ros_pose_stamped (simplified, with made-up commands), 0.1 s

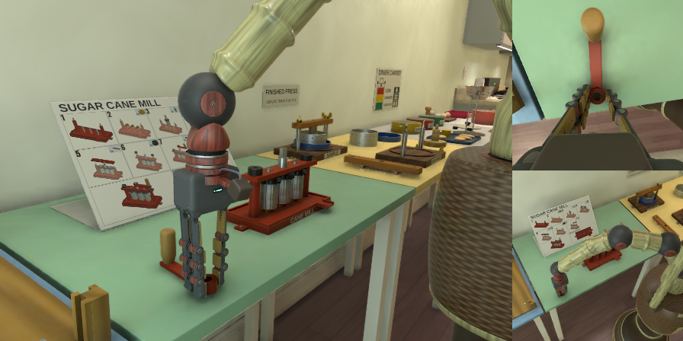R 350 603 28, 0 0 -100, -6 -100 0, 32. Base. Camera -101 991 355, 65 -72 -25, -73 -68 3
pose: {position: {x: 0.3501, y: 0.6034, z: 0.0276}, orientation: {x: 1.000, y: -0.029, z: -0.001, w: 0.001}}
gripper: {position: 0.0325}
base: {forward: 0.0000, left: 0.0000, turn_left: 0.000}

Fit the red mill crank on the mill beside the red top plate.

pose: {position: {x: 0.3524, y: 0.5965, z: 0.0572}, orientation: {x: 0.999, y: -0.047, z: -0.002, w: 0.002}}
gripper: {position: 0.0229}
base: {forward: 0.0001, left: 0.0000, turn_left: 0.000}
